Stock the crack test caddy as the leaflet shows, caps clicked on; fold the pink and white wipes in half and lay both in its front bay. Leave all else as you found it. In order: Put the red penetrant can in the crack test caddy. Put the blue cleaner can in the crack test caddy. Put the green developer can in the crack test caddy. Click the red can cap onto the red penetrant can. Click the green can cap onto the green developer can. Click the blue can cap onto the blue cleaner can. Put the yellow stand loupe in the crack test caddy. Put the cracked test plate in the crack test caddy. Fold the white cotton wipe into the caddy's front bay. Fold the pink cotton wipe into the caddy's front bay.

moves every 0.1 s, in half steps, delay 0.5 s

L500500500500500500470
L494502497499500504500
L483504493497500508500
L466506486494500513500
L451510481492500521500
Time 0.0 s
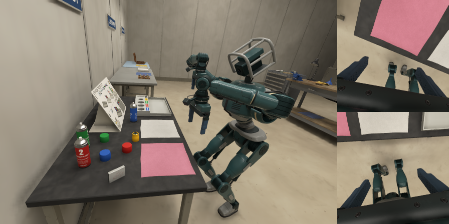C523 R554568508500600500466500594110e552525581 L541587414499600500466500594110e611543389

L440514475491500529500
L432514471488500530500
L430514471488500532500
L430514471488500532500
L430514471488500532500
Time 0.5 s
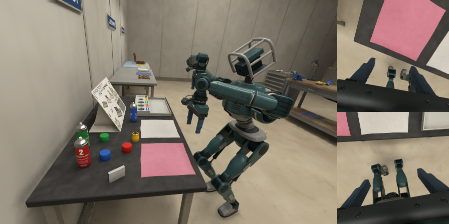C523 R554568508501600500466500594110e552525581 L534588412489599496466500594080e610544390

L428512471488500534500
L430512473488500532500e491512502
L436510474488500530500
L449506478491500525500
L464504485495500517500
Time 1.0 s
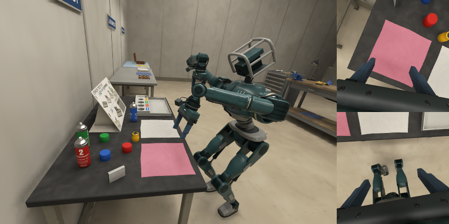C523 R555568508500600500466500594110e552525581 L516592404462591486466500594080e608548390

L479502492496502511500
hold
hold
hold
B503501499
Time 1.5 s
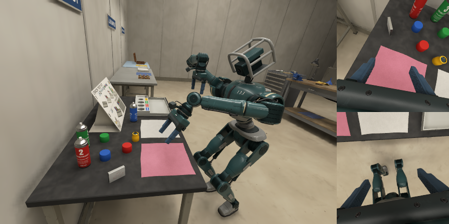C523 R555568508500600501466500594110e552525581 L501594398441578479466500594080e606552390

B512503495
B525507490
B537510486
B546513482
B554514479
B559516477
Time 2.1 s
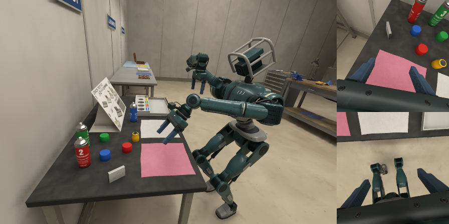C523 R554567508500600500466500594110e551525581 L499594398439576478467500594080e603552389

B561516476
B561516476
B559515477
B554514479
B546513482
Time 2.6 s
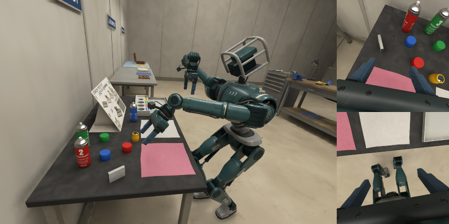C523 R534567500500600500472500596110e534525572 L472594393438576482473500596080e573552377

B536510485
B525507490
B514504495
hold
hold
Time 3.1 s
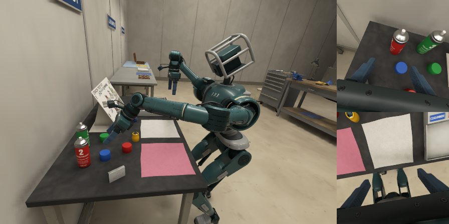C523 R506568491501600500481500598110e513525564 L435594390437577488481500598080e536552366

hold
hold
hold
hold
hold
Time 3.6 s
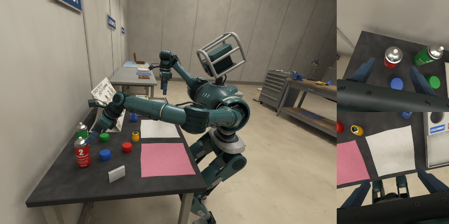C523 R498568489501600500483500599110e508525562 L424594390437577489484500599080e527552364

L488514498
L476528498
L466540496
L461546493
L460548495
L462546495
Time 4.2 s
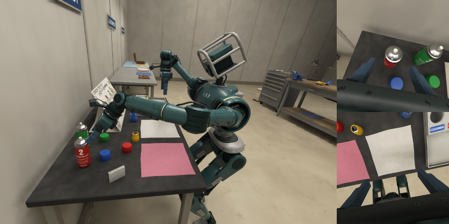C523 R498568489501600500483500599110e508525562 L424594390436576489484500599080e527553365

L469540494
L474532495
L486518497
L496504499
hold
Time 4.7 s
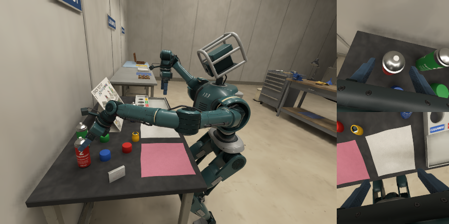C523 R498568489501600500483500599110e508525562 L414606389437577489484500599080e520560372

L500500500500500500460
L500500500500500500460
L500500500500500500460
L500500500500500500460
L500500500500500500460
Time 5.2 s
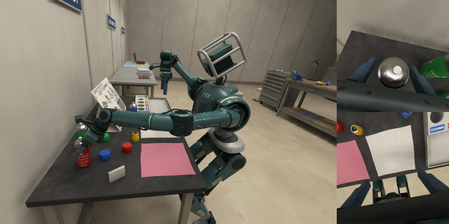C523 R498568489501600500483500599110e508525562 L410611388436577489484500599080e517563375

L500500500500500500490
L500500500500500500490
L500500500500500500490
hold
hold
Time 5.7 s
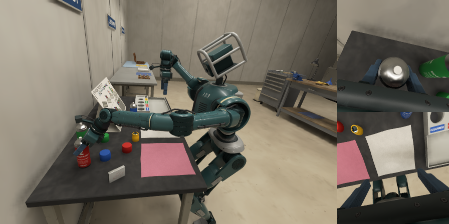C523 R498568489501600500483500599110e508525562 L410611388436577489484500599051e517563375

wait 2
L500484502
L503466505
L515444517500502500500
L531434530
L545432545500502500500
L555436555
L558438559500502500500
L558440559500504500500
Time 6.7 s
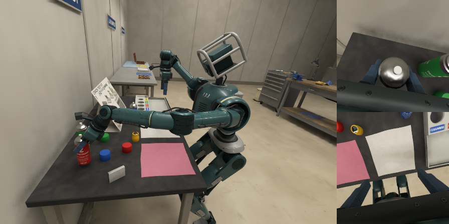C523 R498568489501600500483500599110e508525562 L411605390436577490484500599051e518560374

L560442560
L560442560500502498500
L560440562500502498500e515456505
L560440562500504500500
L556444559
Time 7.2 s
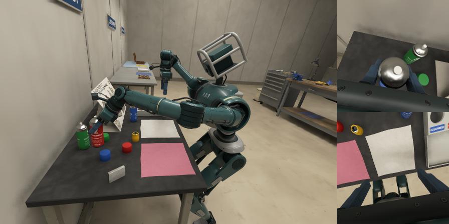C523 R498568489501600500483500599110e508525562 L426588404436576491486500599051e524549369

L551450552500502498500
L539462540
L526474527500502500500
L512486514
hold
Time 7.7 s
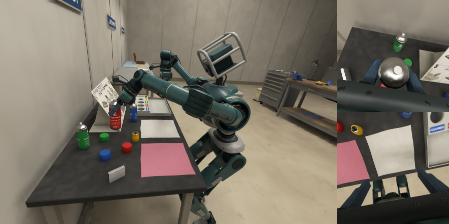C523 R498568489501600500483500599110e508525562 L442572419436576493489500599051e529538369

hold
L500500500
hold
B500498494
B501494483
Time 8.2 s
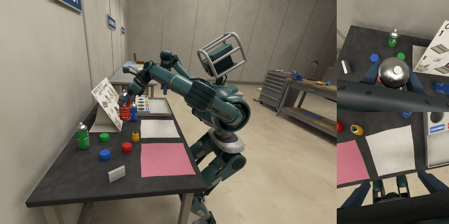C523 R498568489501600500483500599110e508525562 L448566426436577493490500599051e529534371

B503489470
B504484459
B505481449
B505478440
B506476433
B506473428
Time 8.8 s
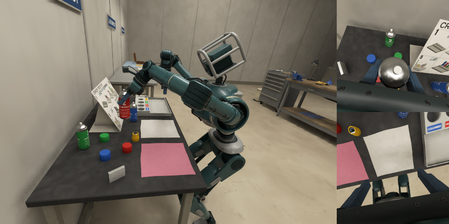C523 R498567495501600501488499599110e512525568 L445566434436577497495500600051e524535376

B506472424
B506471422
B506472423
B506473427
B506475432
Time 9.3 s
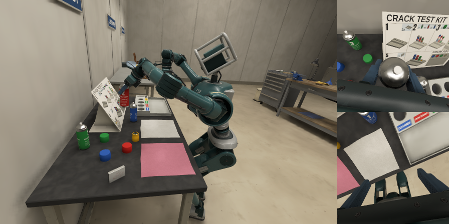C523 R500568527501600500511500599110e531525594 L435567480437577511518500598051e498535405

B505478438
B504480445
B504484454
B503488466
B502492478
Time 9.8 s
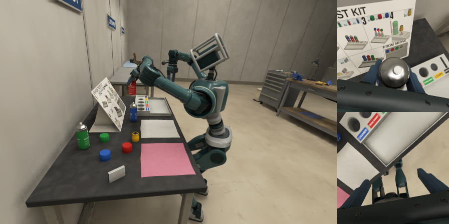C523 R514568563501600500538500592110e562525619 L438567536442577528544500590051e478535447

B501496490
hold
hold
hold
hold
